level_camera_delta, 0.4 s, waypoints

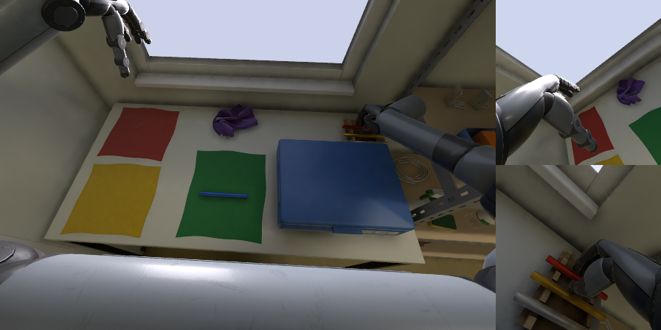R 446 640 545, 0 100 1, 7 -1 100, 20, tips 17 28 124, 25 65 125, 6 65 124, -14 65 121. L -247 274 438, 0 100 0, -5 0 -100, 96, tips 17 13 122, 29 -106 123, 6 -107 125, -18 -107 121. Base. Head 3 60. Camera 1471, 0 87 50, 100 0 0

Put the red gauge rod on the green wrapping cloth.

R501501499500500500492t500504500i499494499m500495500r500496500 B500500500
